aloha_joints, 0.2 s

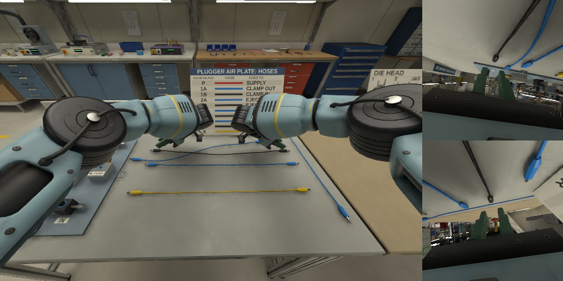R joints 132 11 -128 66 79 -103 -44, 628 -283 51, 5 -81 -58, 100 6 0, 23. L joints 129 -5 -132 49 87 -103 -47, 640 195 52, 5 81 -58, -100 6 0, 23. Torso joints 367. Base. Head -1 41. Camera 213 -1 427, 76 -1 -65, -1 -100 0
[2.252, -0.083, -2.306, 0.856, 1.521, -1.803, -0.823, 0.21, 2.298, 0.196, -2.237, 1.161, 1.373, -1.791, -0.761, 0.21, 0.367, 0.000, 0.000, 0.000, -0.014, 0.711]

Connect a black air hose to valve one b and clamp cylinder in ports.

[2.249, -0.080, -2.307, 0.858, 1.519, -1.799, -0.821, 0.21, 2.292, 0.196, -2.238, 1.152, 1.372, -1.789, -0.763, 0.21, 0.367, 0.000, 0.000, 0.000, -0.014, 0.711]
